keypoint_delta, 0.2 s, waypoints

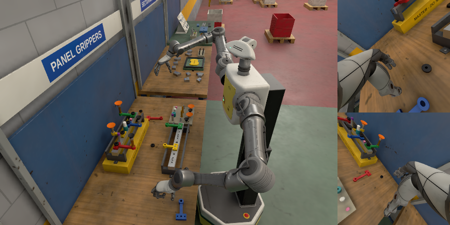R -80 800 1673, 0 100 0, -97 0 -25, 104, tips 9 -10 133, 25 112 135, 7 113 135, -11 113 131. L -73 1058 704, 0 100 0, 96 0 -26, 67, tips 12 -9 134, 26 -93 135, 7 -92 135, -11 -44 71. Base. Camera 1134, -3 58 81, 100 5 0

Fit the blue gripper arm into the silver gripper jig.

R500500500t500500500i500500500r500500500 L535513460508499514494499487t500500500i500500500m500500500r500500499 B500500500
